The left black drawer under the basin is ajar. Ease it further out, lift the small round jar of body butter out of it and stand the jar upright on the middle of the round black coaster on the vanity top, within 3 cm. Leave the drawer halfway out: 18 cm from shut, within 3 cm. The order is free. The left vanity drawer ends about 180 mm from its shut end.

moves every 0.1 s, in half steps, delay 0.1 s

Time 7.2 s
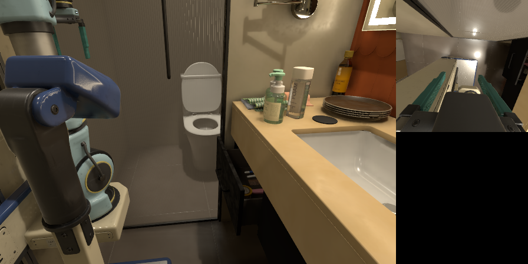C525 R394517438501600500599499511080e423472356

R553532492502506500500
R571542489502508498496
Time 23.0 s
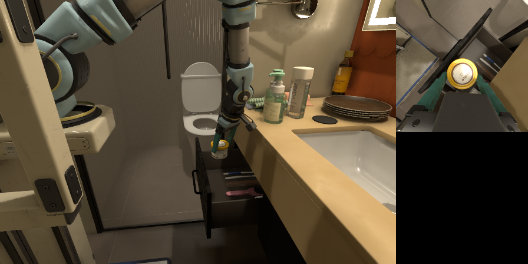C525 R522599428484595527575494566070e511458376

R504458496500510500500
R509440491500514500500
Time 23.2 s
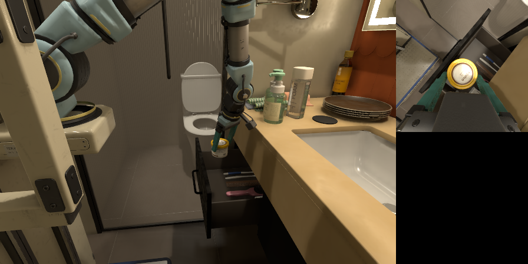C525 R523595427486595528578493563070e509455375

R513428485500516500500
R520418477502520500500
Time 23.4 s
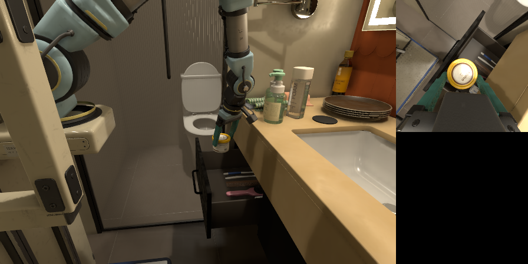C525 R523590426487595528580493559070e507452374

R524412472502522500500
R530410466500522500500e444440476
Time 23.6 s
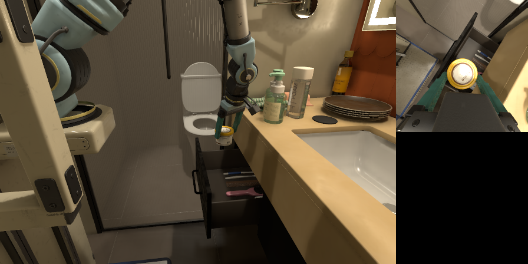C525 R526581424489595530585493553070e503446370

R537412464500522500500
R549416461500524500500
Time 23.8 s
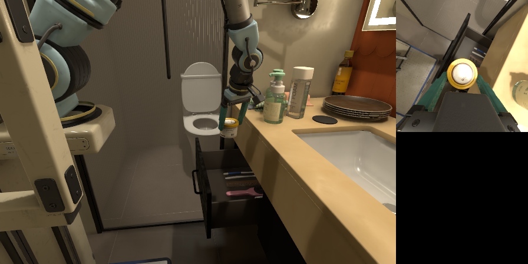C525 R530569419493595531590493544070e494436366

R561424458500526500500
R573438457500526500500
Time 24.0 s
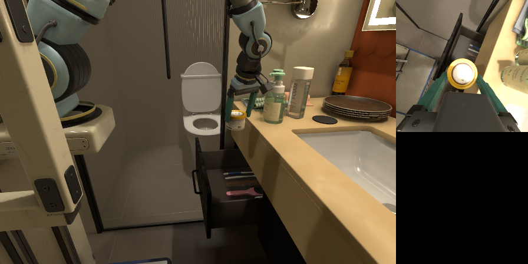C525 R537561415496595531594493535070e490433364

R585452458500528500500
R595468462500528500500
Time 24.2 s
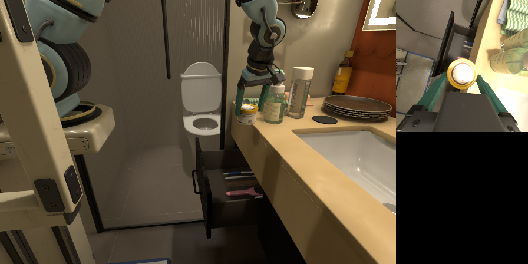C525 R546556410499595532597493525070e489432362

R598480469500526500500
R602490477500526500500
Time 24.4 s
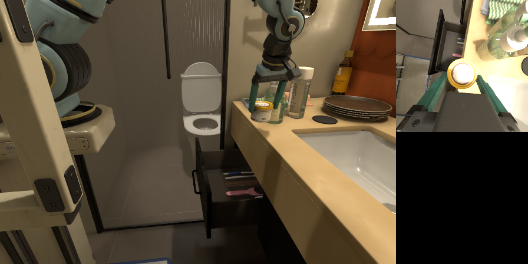C525 R554554407501595532598493517070e490433362

R605494487500526500500
R606498501500526498500
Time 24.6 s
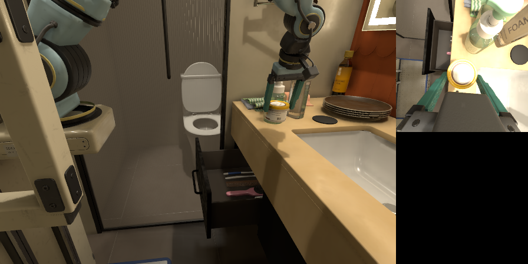C525 R565553405503595531600494507070e495437362

R603500513500526498500
R600502527500526498500
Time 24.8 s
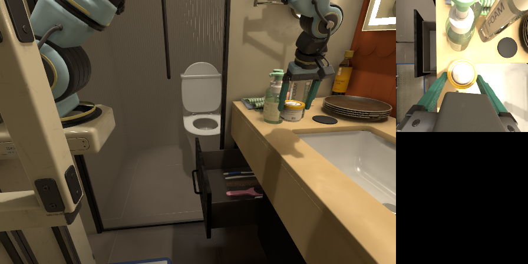C525 R577553406507595531600494498070e500442364

R596504537500524498500
R591506544500524498500
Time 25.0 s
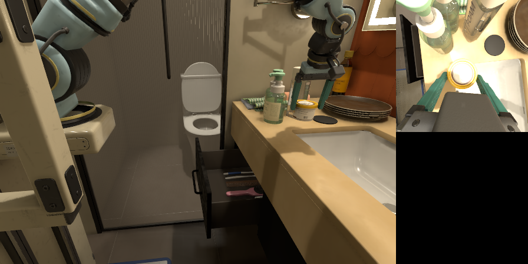C525 R588553409510595530599494488070e505448367

R587508548500524500500
R583508552500522500500
